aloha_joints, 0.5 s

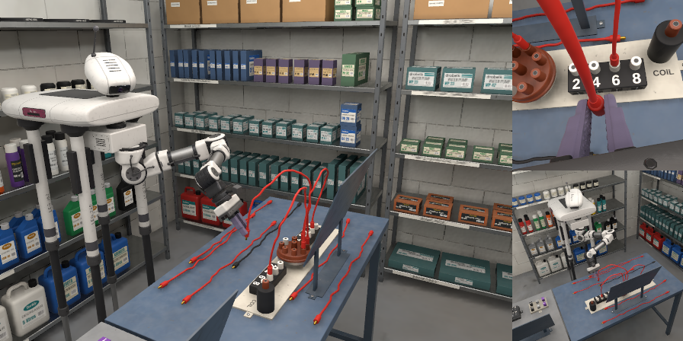R joints -43 104 89 112 -66 -77 -81, 820 -95 188, 61 6 -79, 12 -99 1, 15. Torso joints 673. Base. Camera 1472 -1234 835, -45 84 -31, 88 47 -1
[-0.752, 1.809, 1.546, 1.950, -1.148, -1.352, -1.414, 0.14, 0.673, 0.000, 0.000, 0.000]

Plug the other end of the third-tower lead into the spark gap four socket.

[-0.723, 1.690, 1.692, 1.754, -0.920, -1.083, -1.249, 0.00, 0.671, 0.000, 0.000, 0.000]
